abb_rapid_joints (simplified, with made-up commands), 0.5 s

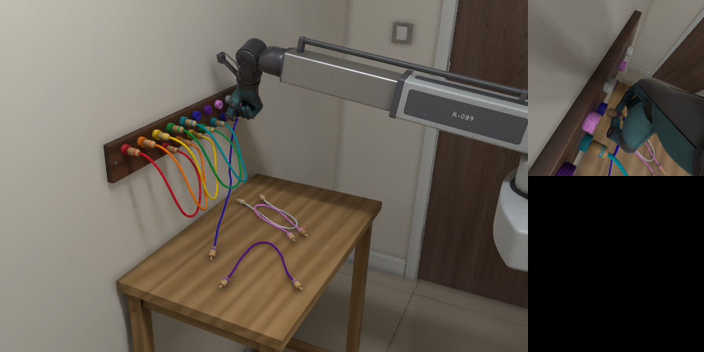R joints 2 97 267 -19 -80 103, 876 -73 271, 40 29 -87, -6 -94 -34, 0, tips 16 36 104, 19 59 103, 7 33 70, -8 29 64, -17 31 56. Torso joints 703. Base. Camera 188 1267 784, 36 -83 -42, -91 -40 1
MoveAbsJ [1.9,97.2,267.0,-19.3,-79.8,103.3], v10, fine, tool0;
g_MoveTo 0.0;
Set_thumb [16.1,35.7,104.2];
Set_index [18.9,58.5,103.4];
Set_middle [7.1,32.6,69.9];
Set_ring [-8.0,28.9,63.8];
Set_little [-17.2,31.1,55.8];
Set_torso [703.0];
Set_base [0.0,0.0,0.0];

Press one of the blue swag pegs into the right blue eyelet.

MoveAbsJ [2.0,97.1,282.5,-19.2,-79.7,103.1], v150, fine, tool0;
Set_thumb [22.6,66.2,75.4];
Set_index [26.4,31.3,77.5];
Set_middle [7.1,32.7,69.9];
Set_ring [-8.6,29.3,62.6];
Set_little [-16.7,31.1,56.6];
Set_base [0.0,0.1,0.0];
